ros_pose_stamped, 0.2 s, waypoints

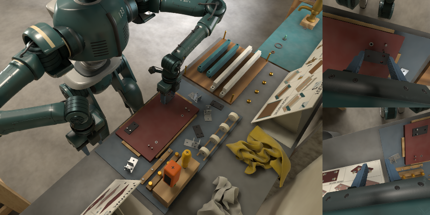R 336 -304 199, 0 0 -100, -2 100 0, 44. L 319 115 61, -1 0 -100, -2 100 0, 60. Base. Camera 754 -457 963, -37 45 -81, 75 66 2
right_pose: {position: {x: 0.3362, y: -0.3038, z: 0.1991}, orientation: {x: -0.010, y: 1.000, z: 0.000, w: 0.001}}
right_gripper: {position: 0.0439}
left_pose: {position: {x: 0.3191, y: 0.1148, z: 0.0612}, orientation: {x: 0.008, y: -1.000, z: 0.000, w: 0.003}}
left_gripper: {position: 0.0600}
base: {forward: 0.0000, left: 0.0000, turn_left: 0.000}

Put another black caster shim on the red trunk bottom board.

right_pose: {position: {x: 0.3361, y: -0.3038, z: 0.1991}, orientation: {x: -0.010, y: 1.000, z: 0.000, w: 0.001}}
left_pose: {position: {x: 0.3036, y: 0.1150, z: 0.0592}, orientation: {x: 0.008, y: -1.000, z: 0.000, w: 0.003}}
left_gripper: {position: 0.0520}
base: {forward: -0.0003, left: 0.0001, turn_left: 0.000}
